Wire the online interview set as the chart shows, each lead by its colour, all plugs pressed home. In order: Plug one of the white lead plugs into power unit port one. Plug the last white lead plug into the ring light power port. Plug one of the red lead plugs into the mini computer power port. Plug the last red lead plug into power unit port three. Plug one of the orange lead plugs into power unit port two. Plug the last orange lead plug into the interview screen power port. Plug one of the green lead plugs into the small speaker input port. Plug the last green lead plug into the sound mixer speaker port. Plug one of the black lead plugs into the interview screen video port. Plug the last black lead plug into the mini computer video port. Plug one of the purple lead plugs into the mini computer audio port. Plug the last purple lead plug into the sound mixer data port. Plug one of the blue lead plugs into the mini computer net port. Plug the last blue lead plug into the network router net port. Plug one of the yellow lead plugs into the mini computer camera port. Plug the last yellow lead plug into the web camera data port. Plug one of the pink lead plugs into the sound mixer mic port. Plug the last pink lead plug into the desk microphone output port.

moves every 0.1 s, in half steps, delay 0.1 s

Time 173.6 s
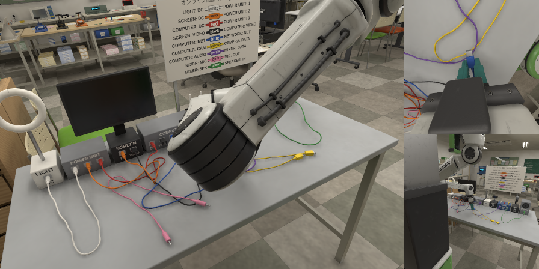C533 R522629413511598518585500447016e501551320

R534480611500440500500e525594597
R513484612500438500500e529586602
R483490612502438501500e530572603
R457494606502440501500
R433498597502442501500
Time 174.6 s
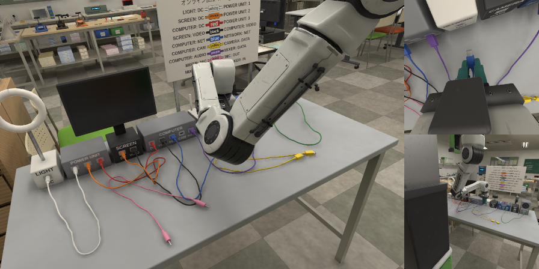C533 R506627464492598519590499543016e510580368

R471534533502492504500
R483532522
R489524514502500501500
R493516509
R495506506
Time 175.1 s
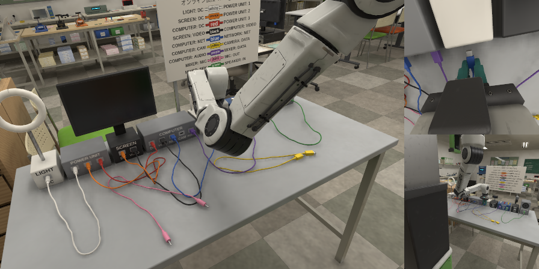C533 R501635471490598519588500548016e510580376

hold
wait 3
R502500501
R502498507
R504498511
R501498511
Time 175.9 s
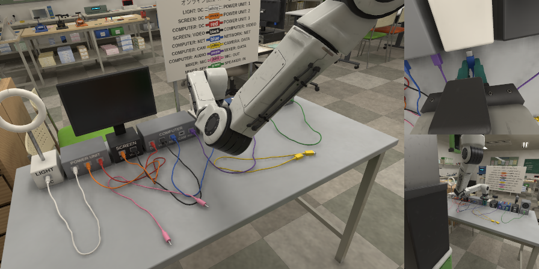C533 R501635472490598519588500548016e510580377

R498498509
R495498509
R495500509
R495500509
R494500511
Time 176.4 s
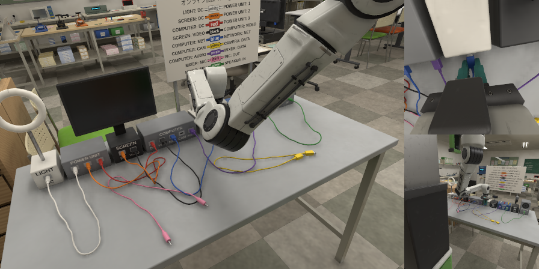C533 R500635474490598519588500548016e510579380

R494500511e491490511
R494500511
R493500512
R493500515
R492500517
